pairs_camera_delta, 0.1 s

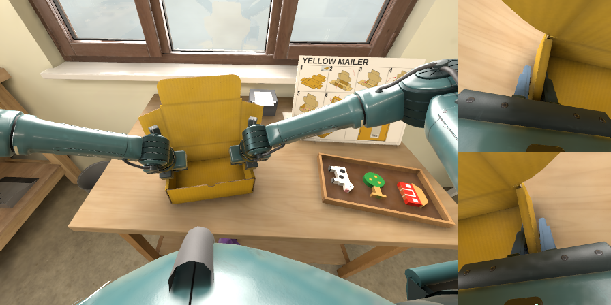R 52 29 632, -6 27 96, 99 -13 10, 16. L -184 54 608, -10 27 96, 99 -10 13, 16. Base. Head -8 46. Camera 1258, 0 -70 -72

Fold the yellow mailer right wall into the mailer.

R: position x=+2 y=-6 z=-18 rotation rx=+0.6 ry=-1.4 rz=+0.9 grip=+7 | L: position x=+1 y=-5 z=-16 rotation rx=+1.2 ry=+0.8 rz=-0.8 grip=+10
